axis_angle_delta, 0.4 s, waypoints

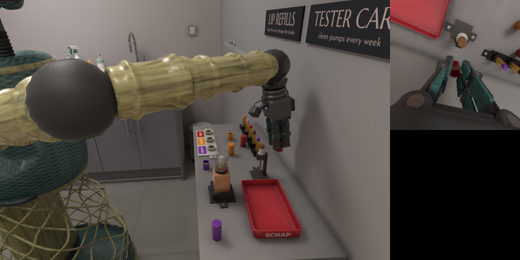R 916 -76 124, 18 3 -98, -18 98 -1, 19. Camera 734 -711 473, -11 89 -44, 99 9 -5

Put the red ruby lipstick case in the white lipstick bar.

position: -3.8 3.9 4.0; rotation: 0.00 0.03 1.00 16.7; gripper: 0.0
